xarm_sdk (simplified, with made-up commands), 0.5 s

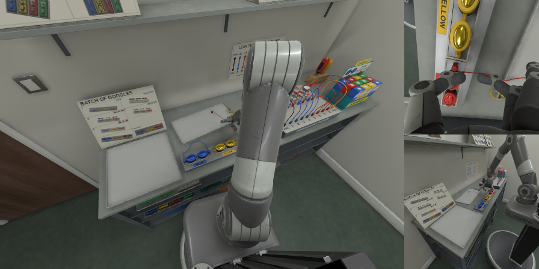R 520 -216 892, 7 3 -100, 93 36 7, 23, tips 0 -24 158, 30 118 162, 0 22 160, -30 118 162. Base. Camera 12 138 1593, 61 -15 -78, -24 -97 0
arm.set_servo_cartesian([519.5, -215.9, 892.5, 175.8, -0.1, 110.9])
arm.set_gripper_position(126)
arm.move_thumb(0.0, -24.3, 158.1)
arm.move_index(30.3, 118.4, 162.2)
arm.move_middle(0.0, 21.6, 160.4)
arm.move_ring(-30.3, 118.3, 162.4)
base.move(0.0, 0.0, 0.0)

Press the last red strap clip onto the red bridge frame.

arm.set_servo_cartesian([636.3, -182.4, 894.3, 176.1, -0.2, 108.9])
arm.set_gripper_position(123)
arm.move_thumb(0.0, -23.9, 158.2)
arm.move_index(30.3, 123.9, 157.5)
arm.move_middle(0.0, 22.1, 160.4)
arm.move_ring(-30.3, 123.6, 158.0)
base.move(0.1, 0.0, 0.0)
